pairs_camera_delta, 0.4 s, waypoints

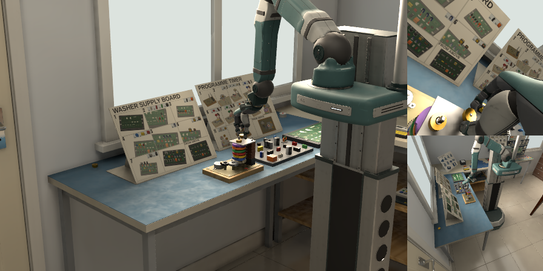R 149 -5 2338, 1 95 31, -50 -26 83, 15, tips 15 25 125, 15 68 125, 6 44 71. Base. Camera 1625, -1 -95 -31

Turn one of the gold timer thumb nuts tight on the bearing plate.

position x=+4 y=-3 z=+4 rotation rx=+7.8 ry=-12.8 rz=-14.0 grip=+2 thumb thumb_x=+0 thumb_y=-2 thumb_z=+0 index index_x=-1 index_y=+2 index_z=+1 middle middle_x=+0 middle_y=+0 middle_z=+3 | base forward=+0 left=+0 turn_left=+0.0
